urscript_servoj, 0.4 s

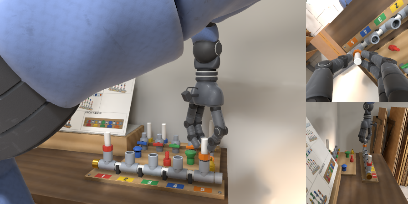R joints 131 46 -124 127 -72 19 104, 608 -261 958, 1 0 -100, 48 88 0, 22, tips 0 -24 177, 15 21 178, -15 21 178. Torso joints 567. Camera -35 -471 1168, 85 51 -14, 51 -86 -1
servoj([2.2855, 0.8084, -2.1617, 2.2225, -1.2535, 0.3385, 1.8212])
rq_move(218)
set_thumb([0.000, -0.024, 0.177])
set_index([0.015, 0.021, 0.178])
set_middle([-0.015, 0.021, 0.178])
set_torso([0.567])

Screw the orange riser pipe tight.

servoj([2.3014, 0.8000, -2.1876, 2.2181, -1.2319, 0.3425, 1.0784])
set_thumb([0.000, -0.023, 0.177])
